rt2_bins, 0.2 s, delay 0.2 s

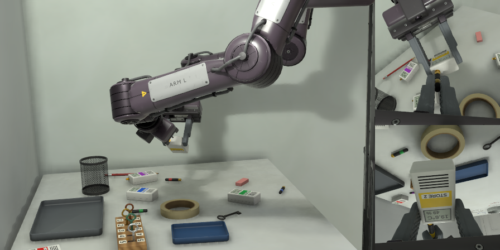R 424 -100 179, 6 72 -69, -100 8 0, 44. L 442 -45 208, -8 -86 -50, -83 34 -45, 7. Base. Camera 146 1340 535, 16 -96 -21, -99 -16 -4

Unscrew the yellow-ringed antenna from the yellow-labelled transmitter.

0 128 128 128 128 128 128 176 128 128 128 128 128 128 254 128 128 128
